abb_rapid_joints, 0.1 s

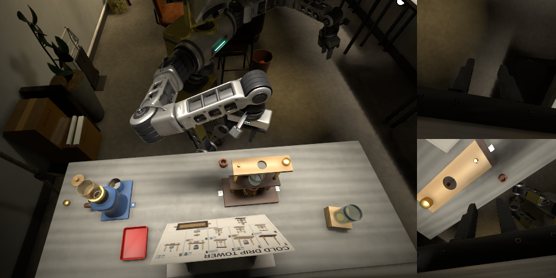R joints 118 62 -90 101 -72 111 -63, 399 -312 1152, 1 1 -100, -97 -26 -1, 32. L joints 93 71 -90 94 -107 86 -112, 487 452 1005, 24 25 -94, 70 -71 -1, 40. Torso joints 426. Base. Camera 502 -654 1705, -30 42 -86, 83 55 -2
T_ROB_R: MoveAbsJ [117.7,62.5,-90.2,101.1,-71.9,110.6,-62.9], vmax, fine, tool0;
T_ROB_R: g_MoveTo 31.6;
T_ROB_L: MoveAbsJ [93.0,71.0,-89.8,94.3,-107.4,85.9,-111.7], vmax, fine, tool0;
T_ROB_L: g_MoveTo 39.8;
Set_torso [425.5];
Set_base [0.0,0.0,0.0];

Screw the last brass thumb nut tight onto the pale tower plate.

T_ROB_R: MoveAbsJ [117.7,62.4,-90.2,101.1,-72.0,110.7,-62.8], vmax, fine, tool0;
T_ROB_L: MoveAbsJ [92.9,71.0,-89.8,94.4,-107.5,85.7,-111.6], vmax, fine, tool0;
Set_base [-44.0,1.9,-6.3];
